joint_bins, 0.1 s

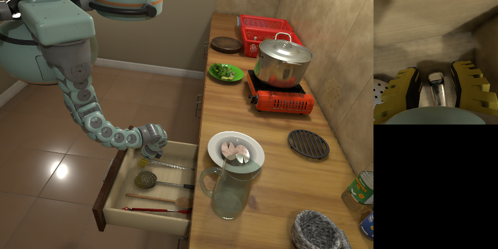R joints -96 1 22 19 64 -33 41, 281 213 26, -36 -23 -90, -69 72 9, 39. Torso joints 560. Camera 972 -169 932, -56 52 -65, 62 78 9

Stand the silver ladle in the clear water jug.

128 128 128 128 128 128 128 4 128
